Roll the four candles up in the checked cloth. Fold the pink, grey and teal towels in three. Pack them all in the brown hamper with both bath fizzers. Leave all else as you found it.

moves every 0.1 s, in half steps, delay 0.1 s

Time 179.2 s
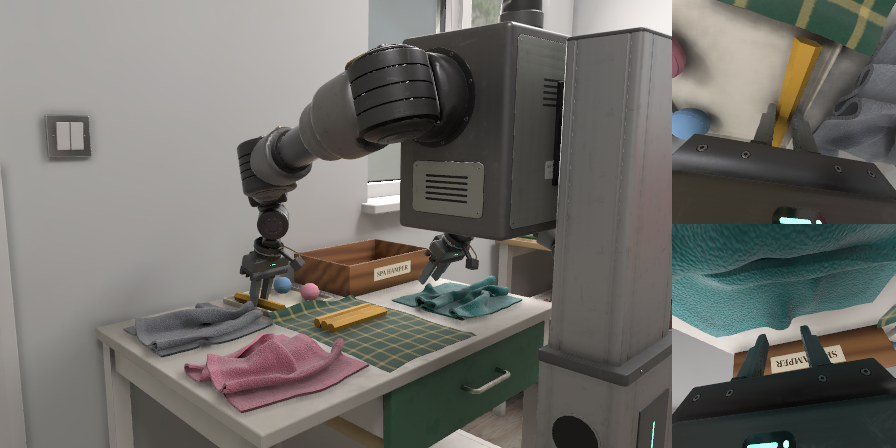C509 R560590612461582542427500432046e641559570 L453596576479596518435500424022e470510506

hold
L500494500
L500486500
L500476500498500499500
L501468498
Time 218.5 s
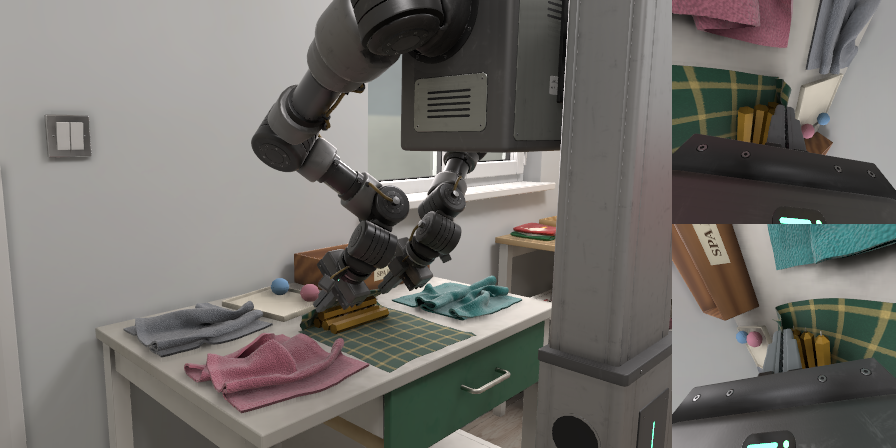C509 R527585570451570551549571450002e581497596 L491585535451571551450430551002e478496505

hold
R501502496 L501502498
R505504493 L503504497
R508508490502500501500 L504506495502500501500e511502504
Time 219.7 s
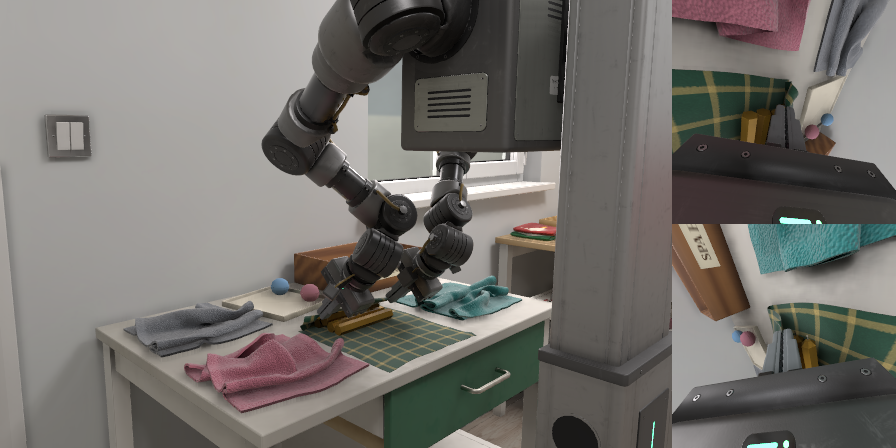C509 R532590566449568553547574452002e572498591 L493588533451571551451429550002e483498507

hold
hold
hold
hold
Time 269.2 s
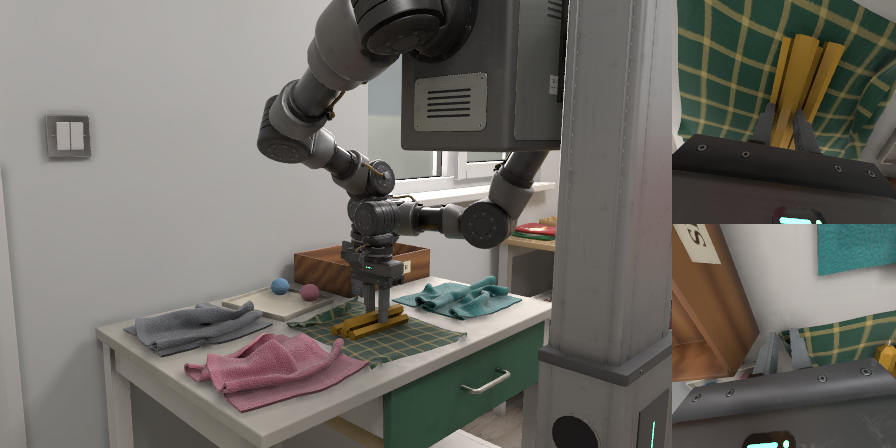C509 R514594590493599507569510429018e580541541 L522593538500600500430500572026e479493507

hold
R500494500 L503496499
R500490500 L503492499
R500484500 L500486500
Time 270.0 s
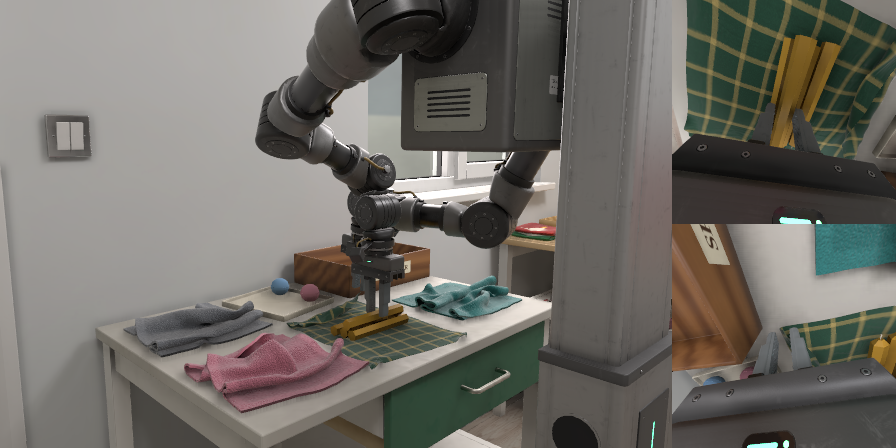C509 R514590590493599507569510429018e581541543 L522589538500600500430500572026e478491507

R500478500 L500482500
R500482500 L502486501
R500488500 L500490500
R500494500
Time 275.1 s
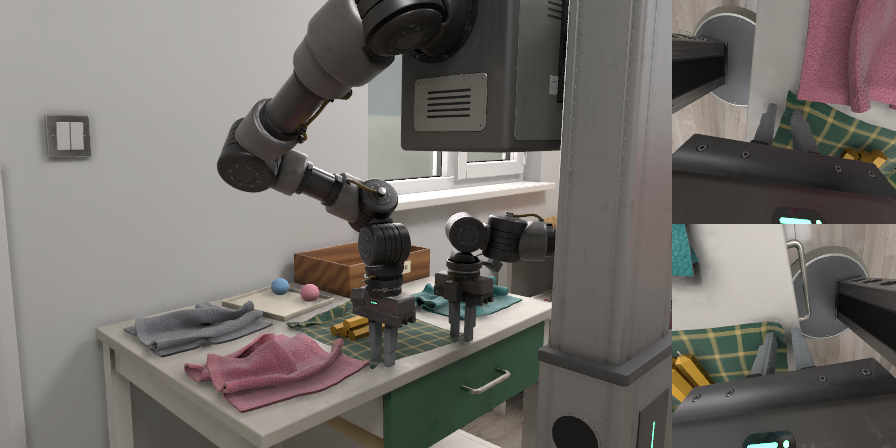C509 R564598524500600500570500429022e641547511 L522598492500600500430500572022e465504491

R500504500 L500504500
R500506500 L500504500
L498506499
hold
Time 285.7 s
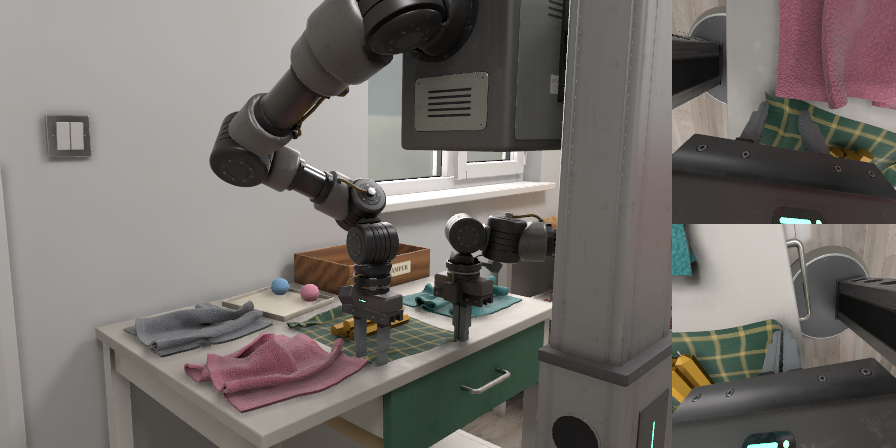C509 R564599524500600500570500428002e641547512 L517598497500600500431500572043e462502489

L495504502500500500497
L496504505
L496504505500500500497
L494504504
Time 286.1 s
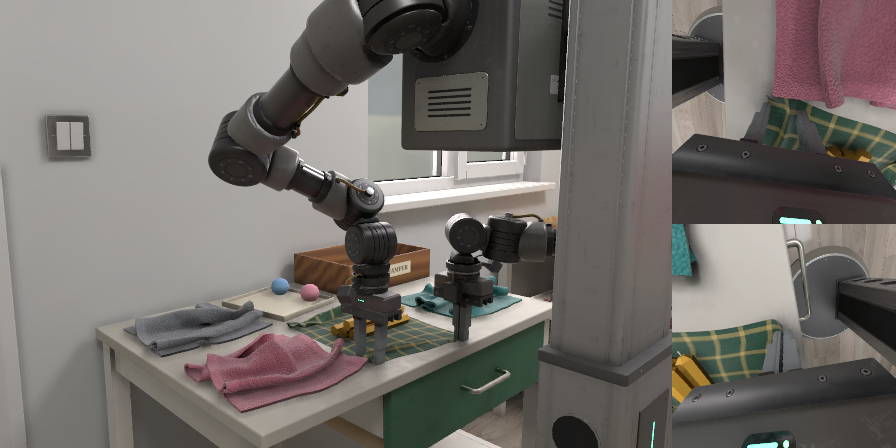C509 R564599524500600500570500428002e641547512 L516598497500600500431500572037e462501489

L495504502500500500497
L494504504
L495504502500500500497
L494506504
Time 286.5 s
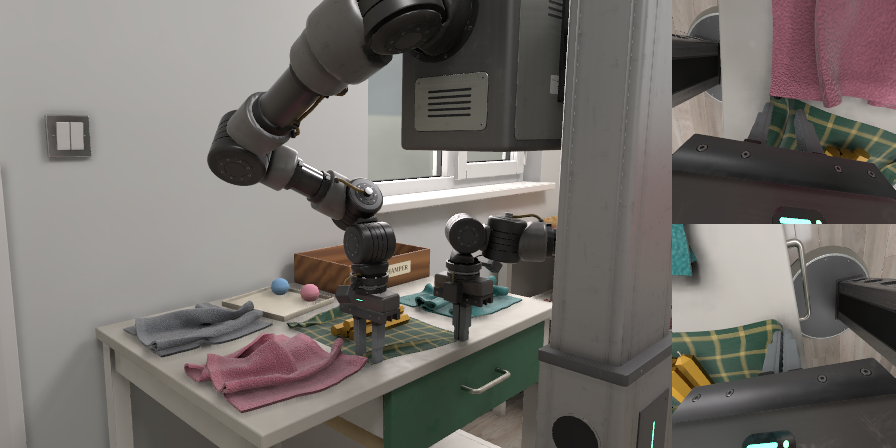C509 R564599524500600500570500428002e641547512 L516598498500600500431500572031e461501489

L497504503500500500497
L494504504
L494504504500500500497
hold
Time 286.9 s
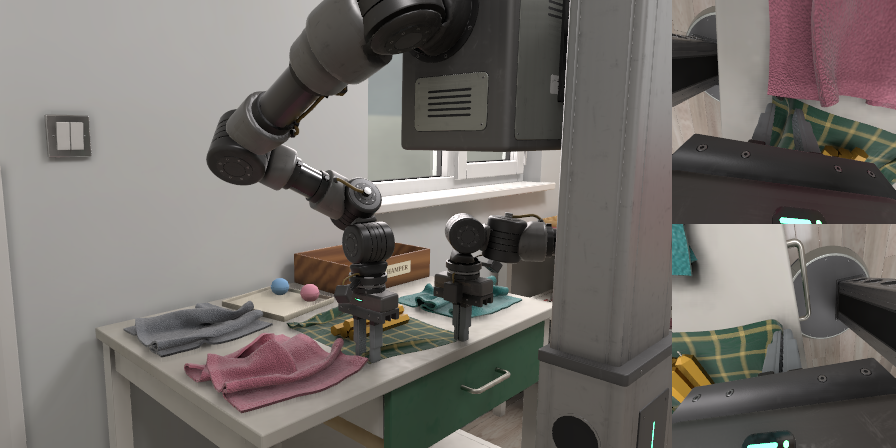C509 R564599524500600500570500428002e641547512 L515598498500600500431500572025e461501489

L494504504499500502497
hold
L494504504500500500497
hold
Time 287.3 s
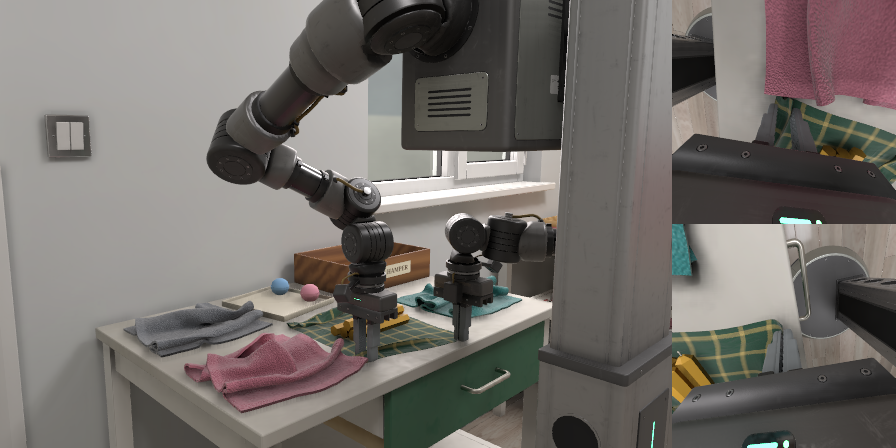C509 R564599524500600500570500428002e641547512 L515598499500600500431500572020e461501489

L495504502500500500497
hold
L497504501500500500497
hold
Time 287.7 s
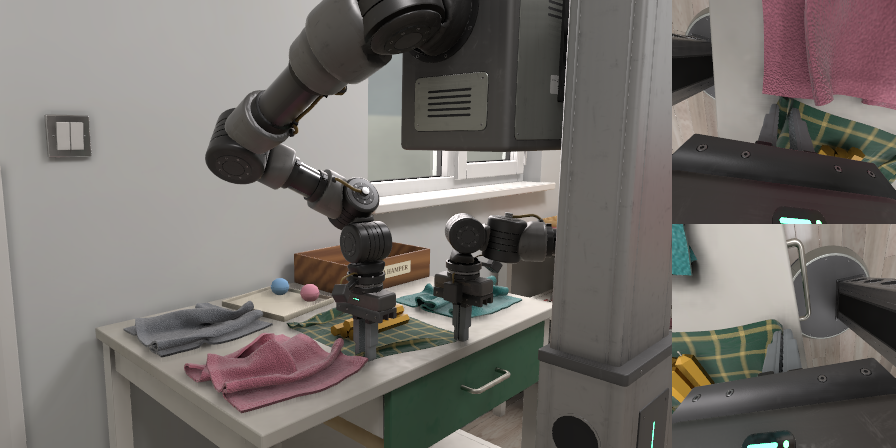C509 R564599524500600500570500428002e641547512 L514598499500600500431500572016e461500489

L498504499500500500497
L498504499499500502493
L498504499499500502494
hold
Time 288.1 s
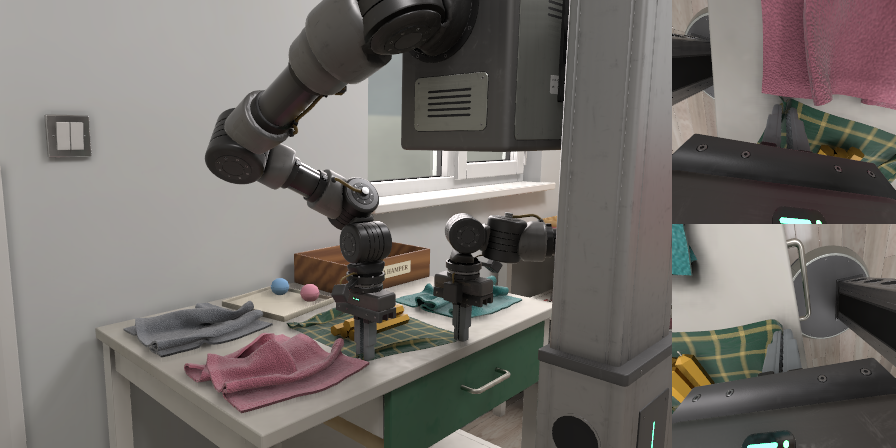C509 R564599524500600500570500428002e641547512 L514598500500600500431500572009e461500489

L498504499500500500500
hold
hold
R502500501 L497500501
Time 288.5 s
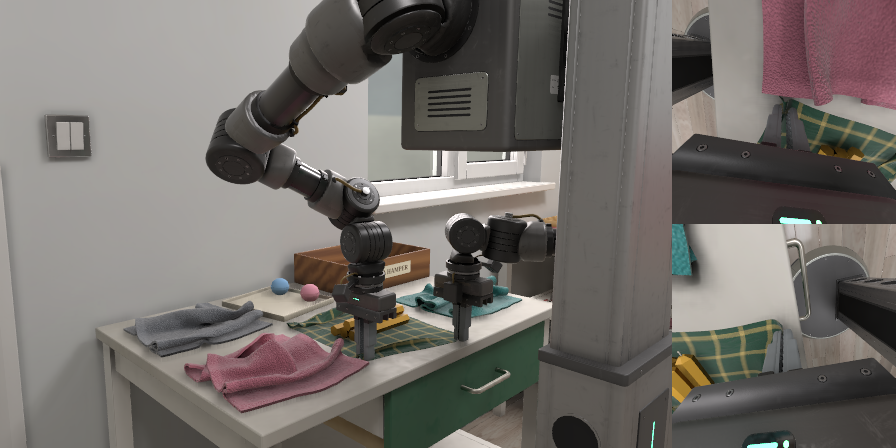C509 R564599524500600500570500428002e641547512 L514598500500600500430500572009e461500489

R502494501500500500500 L497496501
R499484504502500501500 L497488503501500503500
R496476505503500503500 L497480503503500503500
R495472507503500503500 L496478505505500504500
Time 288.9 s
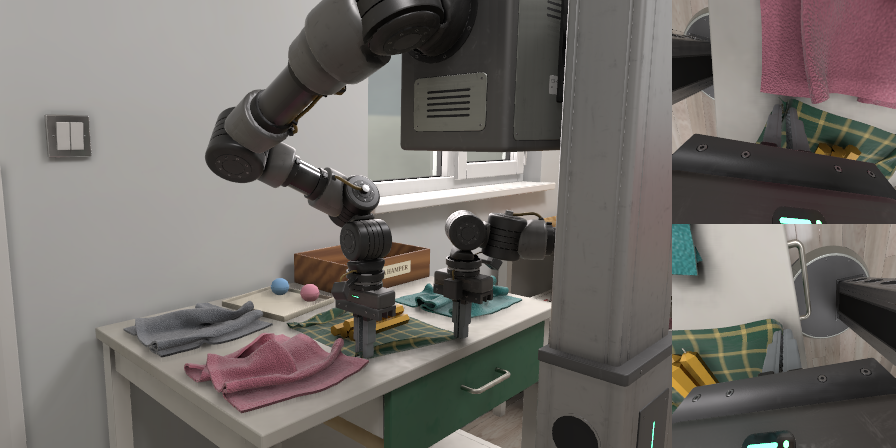C509 R564596524499600501570501428002e641547512 L514597500499600500430499572008e461500489

R492470510503500503500 L493480506505500504500
R488468514505500504500 L493482508505500504500
R482466517507500505500 L494482509505500504500
R481466520509500506500 L494482509505500504500
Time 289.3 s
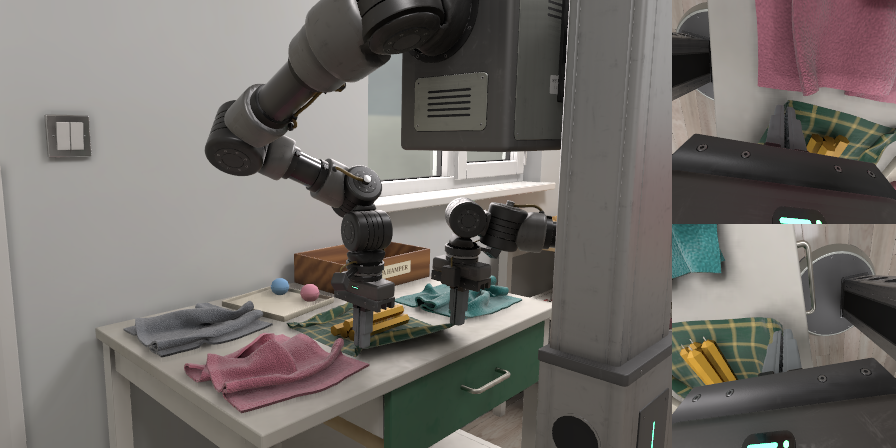C509 R562590526496600504570505429002e640547513 L513593501496600504430495572003e460497491

R478466523508500507500 L494482510505500504500
R478470521506500507500 L494486509503500503500
R483478515504500506500 L495490507503500503500
R490488509503500503500 L497494503501500503500
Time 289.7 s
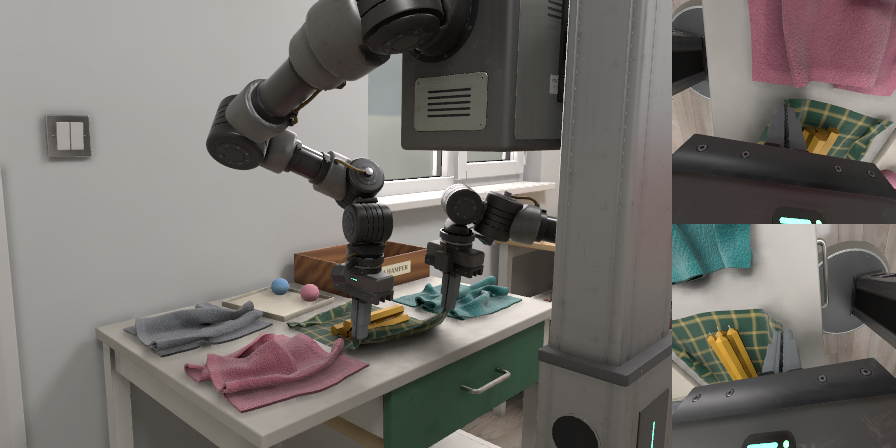C509 R558583531492599509569512429002e637548517 L512589503494600507431491571003e460495493

hold
hold
hold
hold
R493490506502500501500 L497496503
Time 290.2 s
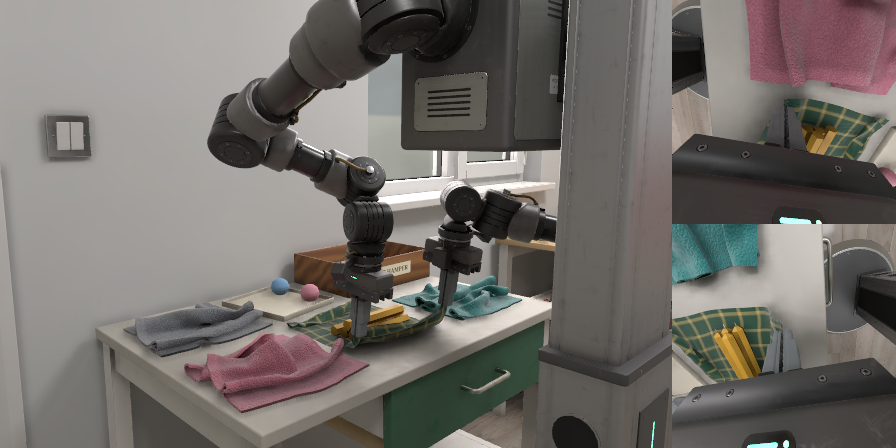C509 R557582531491599510569513429002e636548518 L511589503493599507431490571003e461494493

R485476516503500503500 L494488509
R472464526503500503500 L490480515
R465460533503500503500 L485478520
R460464540 L482482523
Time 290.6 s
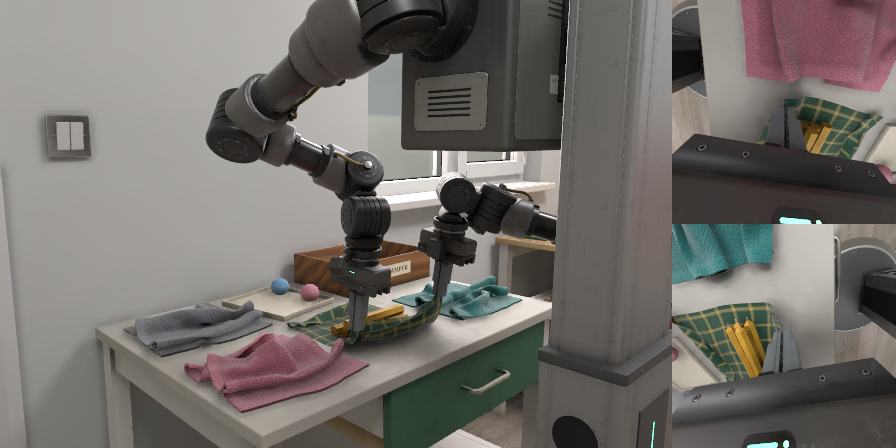C509 R553577535489599511569516429002e633549519 L510586506493599507431490571003e460492494

R459474542502500501500 L481486525
R456482545 L478490528499500497500
R453486546499500497500 L477492530495500496500e488480497
R453490548497500497500 L480496529494500493500e486480497
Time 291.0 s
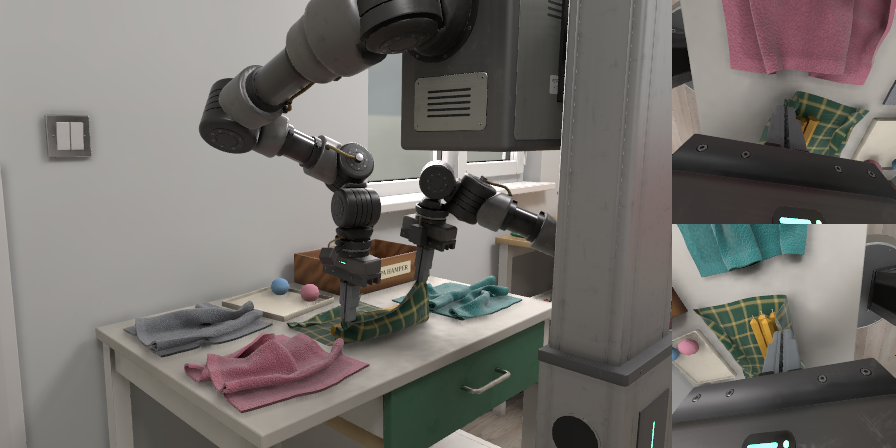C509 R544572544488599512569517429002e621550521 L506583511494600506431491571003e457488493

R455496547497500497500 L480498529492500493500
R459506544495500496500 L481502525491500490500
R462516541494500493500 L485504522489500489500
R463528537494500493500 L487508521488500487500
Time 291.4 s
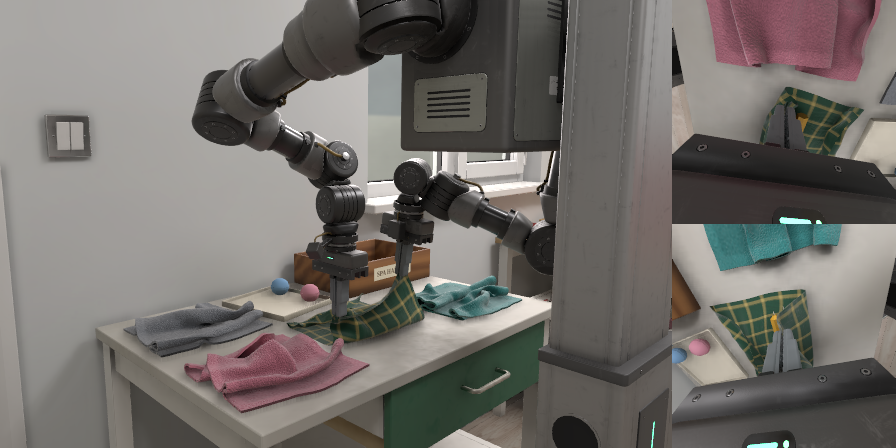C509 R535572553492599508569512429002e607550524 L502583516500600500430500572003e455484493

R467536534492500493500 L488510519486500486500
R474540528490500492500 L488512514484500485500
R475540524489500489500 L490512513486500488500
R479540520489500489500 L494510510487500488500
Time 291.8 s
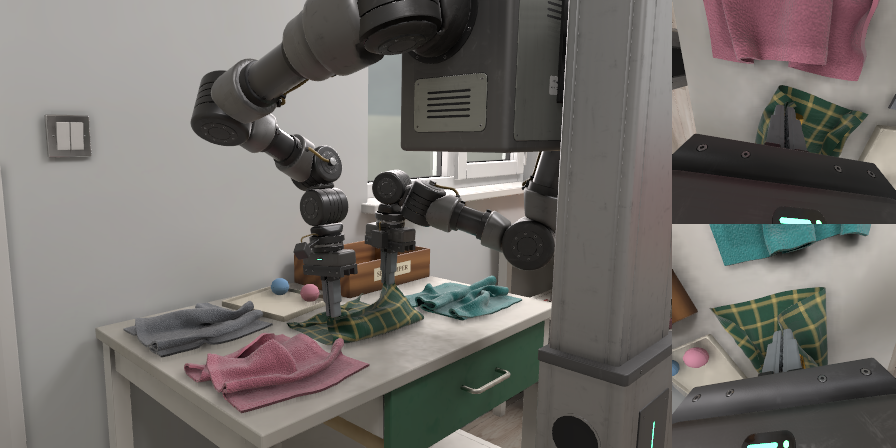C509 R529580560498600502570503429002e598549526 L499585520510599490431514571003e454485492

R484540517489502489500 L496510509489500489500
R488540513489500489500 L497510507491500490500
R493538508489500489500 L495508507490500492500
R497534503492500493500 L496508505492498493500
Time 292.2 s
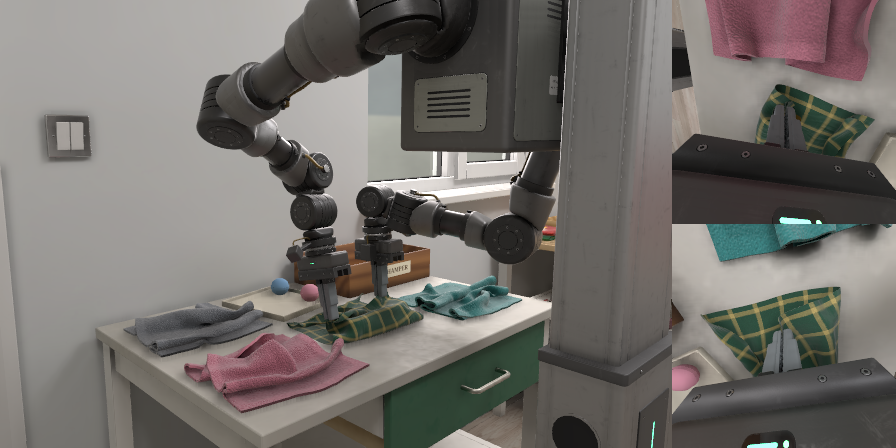C509 R525588563506600494570491429002e590547529 L498587522517597483433525570003e456486493

R500528500494500493500 L496508505494500493500
R503520499 L497506503495500496500
R500514500497500497500 L497504501
R500508500
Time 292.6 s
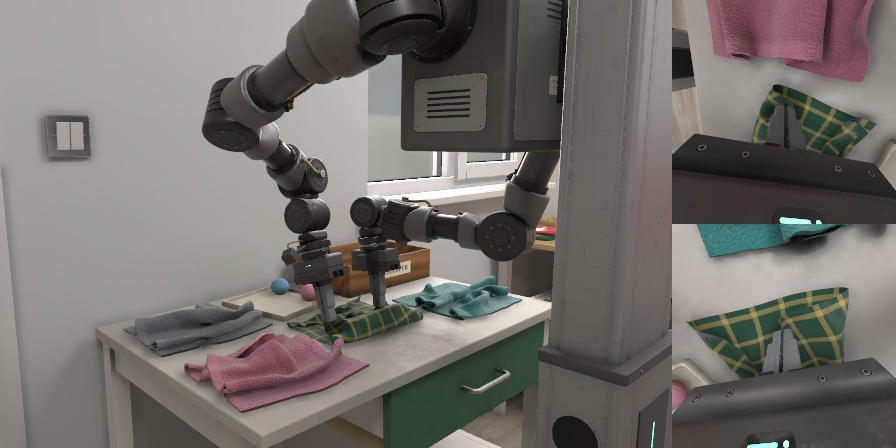C509 R525593563510599490569485429002e587545530 L497589523521595478434530568003e458487495

hold
hold
hold
L500500500500500500511
R502500501
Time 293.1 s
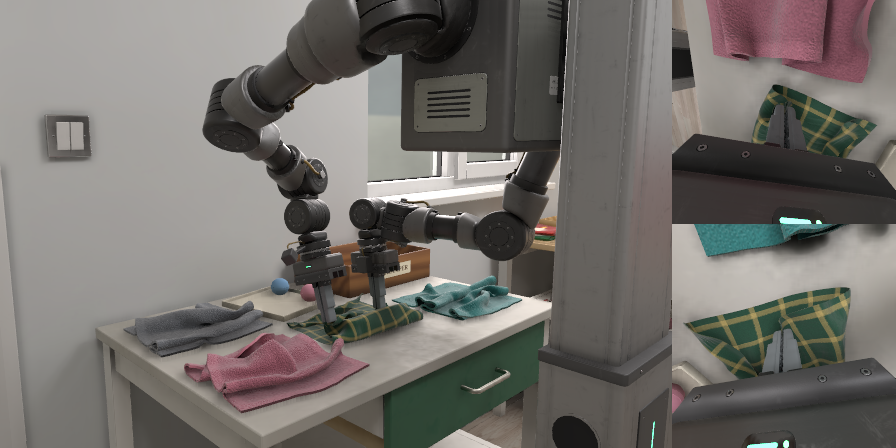C509 R525594563511599489569484429002e586545530 L497589523521595478433530568003e458487495

hold
hold
hold
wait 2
L499496502
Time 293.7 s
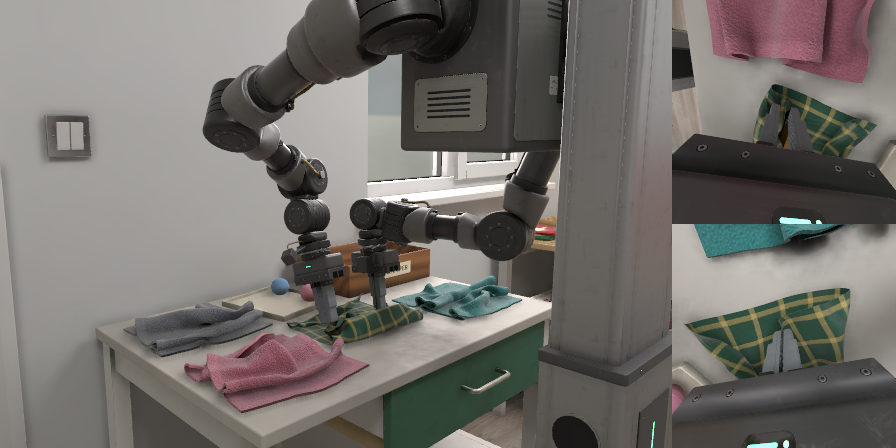C509 R525594563511599489569484429002e586545530 L497589523521595478433531568014e458487495

L499492502
L499486504503500503500
L499484504505500504500
L499480502507500505500
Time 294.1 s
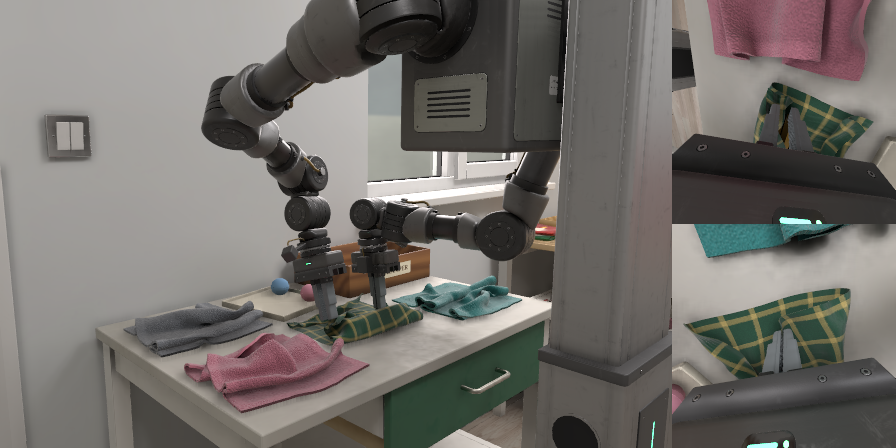C509 R525594563511599489569484429002e586545530 L497587523520596479433529569014e458486495

L498478499508500507500
L501474498509500510500
L504474495511500511500
L507476494511500509500
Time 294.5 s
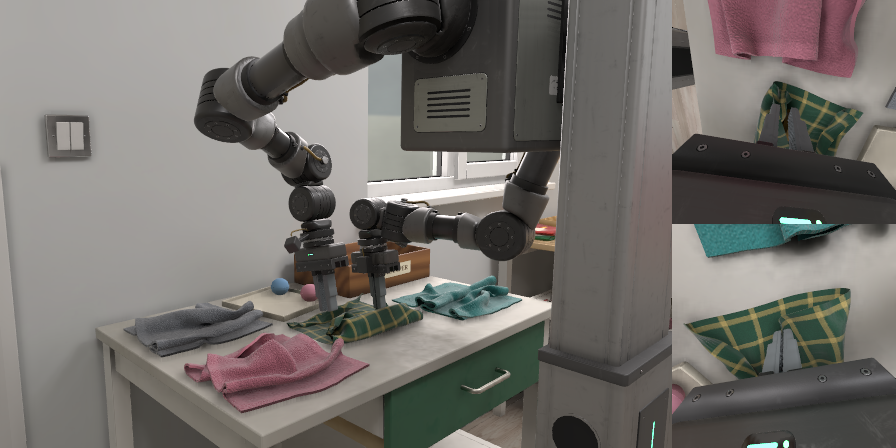C509 R525594563511599489569484429002e586545530 L497582523515598485432521570014e455483493

L507482494510500508500
L503490497
hold
hold
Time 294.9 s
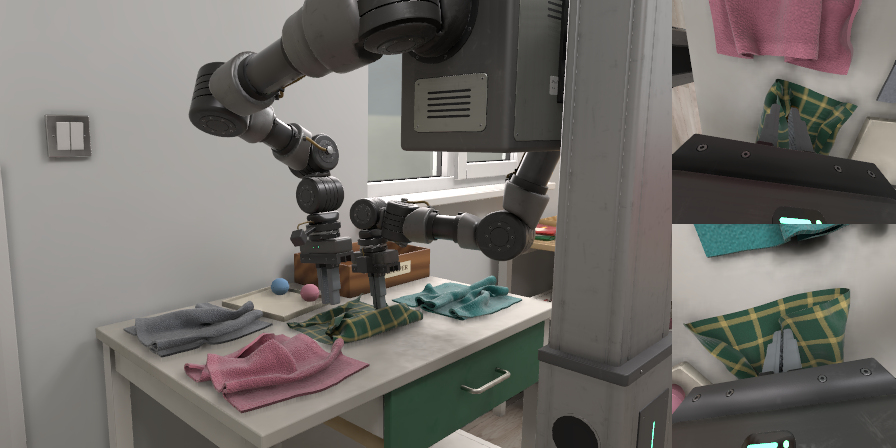C509 R525594563511599489569484429002e586545530 L498579522510599490431514571014e453481492

hold
R500500500500500500509
hold
hold
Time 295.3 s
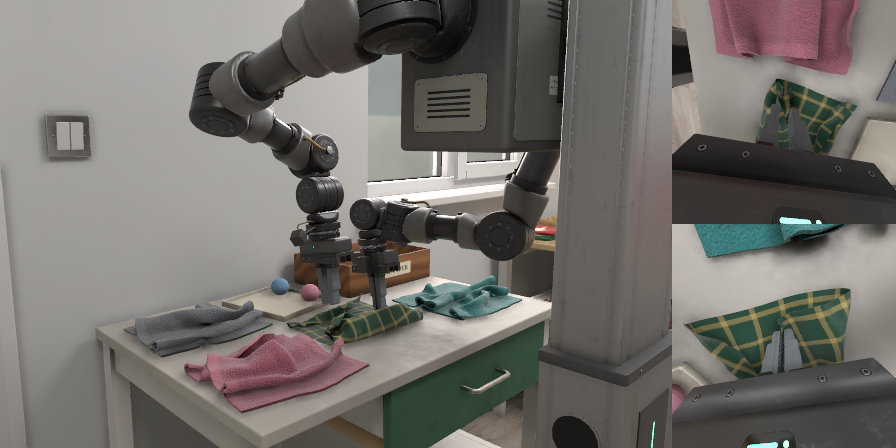C509 R525594563511599489569484429011e586545530 L498579522510599490431514571014e453481492

hold
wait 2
R500494500 L499498502
R499486502501500503500 L497498503
R497478503503500503500 L493496506e500488504
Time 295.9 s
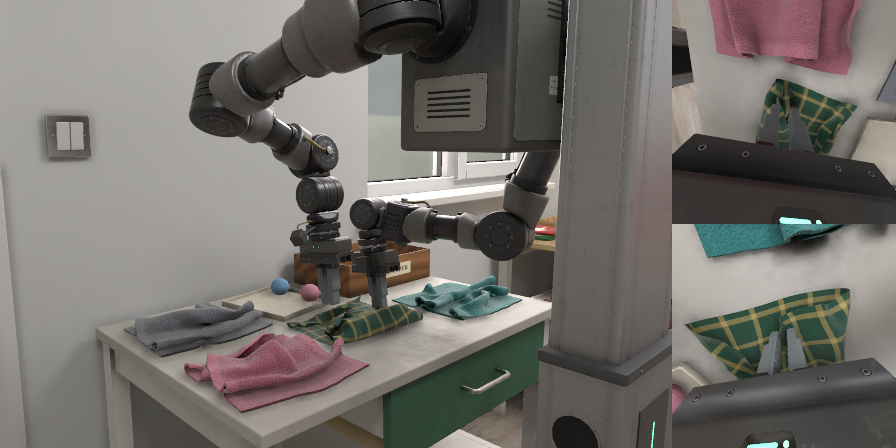C509 R525594563511599489569484429011e586545530 L498579522510599490431514571014e453481492

R499474502503500503500 L493494508
R499472504503500503500 L494492510
R499472504503500503500 L494494509
R497476503 L494494509
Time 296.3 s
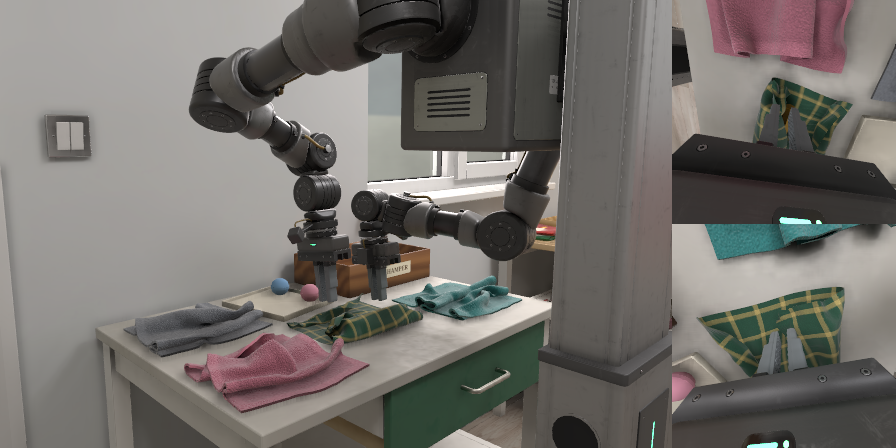C509 R525589564508599491569488429011e587545530 L496578524510599490431514571014e453479493

R497482501502500501500 L496496505
L499498504
hold
R502500501
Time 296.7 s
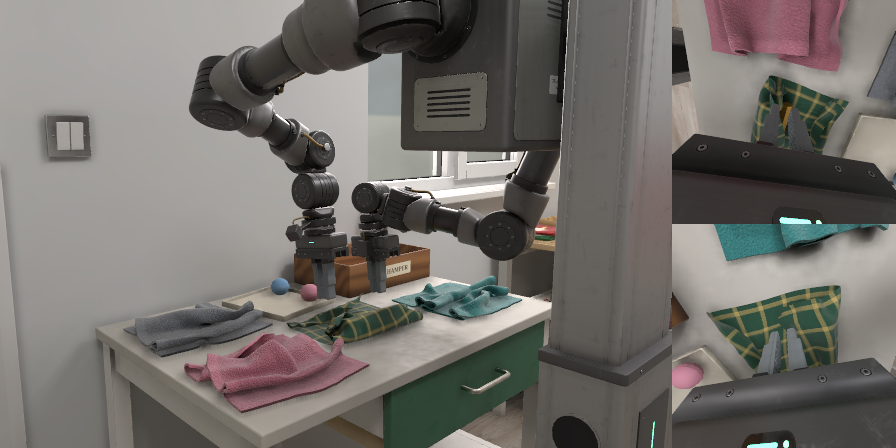C509 R524585564507599492569489429011e586545530 L496577525510599490431514571014e453478494

hold
hold
R496488511506500507519 L491500511500500500516
R490478524511502511500 L481500525498500499500
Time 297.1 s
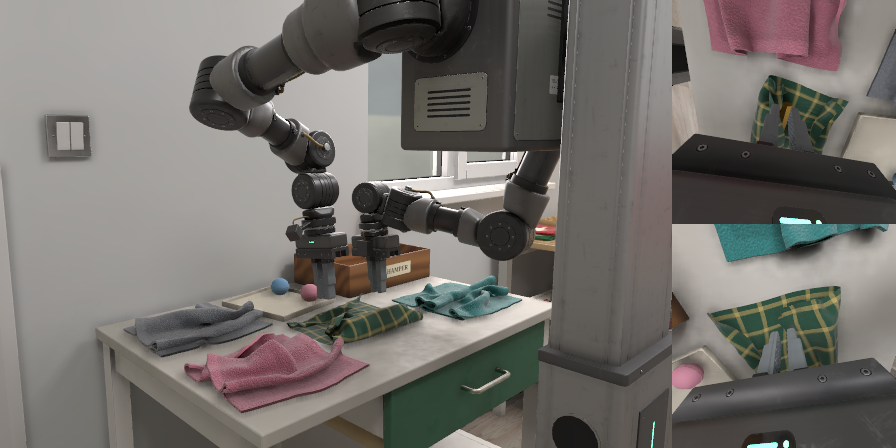C509 R525585564507599492569489429011e586545530 L496577525510599490431514571014e453478494

R486470540517502516500 L470498542496500499500
R484470550521500522500 L465498550
R483478553524498525500 L462500552497500497500
R484492552524500525500 L467504545497500497500
